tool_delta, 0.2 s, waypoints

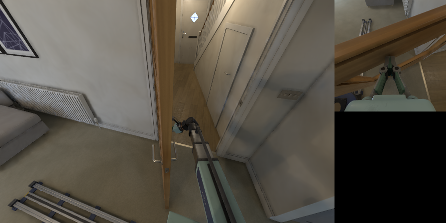R -2 738 637, -76 61 24, 30 0 95, 0. Base. Head 17 40. Camera 1715, 0 64 76, 100 0 0

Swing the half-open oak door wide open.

R547463561495501504501 B500501502
